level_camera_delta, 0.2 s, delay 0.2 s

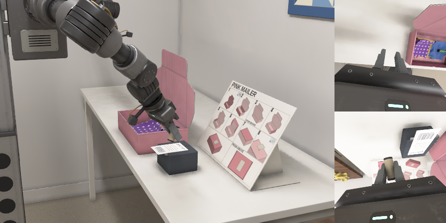R 28 458 1255, 47 84 27, -52 1 86, 20. L -198 379 1970, 36 93 9, 24 0 -97, 26. Base. Camera 1412, 0 29 96, 100 -1 0

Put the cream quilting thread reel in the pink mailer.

R467490569484477507496 L500500500 B500500500
